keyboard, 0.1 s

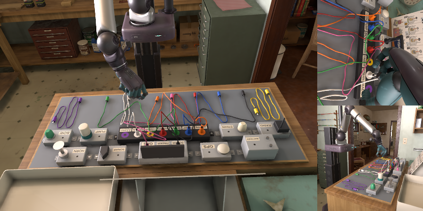R -149 627 738, -22 97 3, 86 21 -46, 33, tips 15 14 109, 15 79 109, 6 44 74, -10 40 66, -22 39 59. Base. Camera 1708, -4 68 73, 100 6 0

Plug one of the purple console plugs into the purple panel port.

> a23 w13 i3 q1 l1 x17
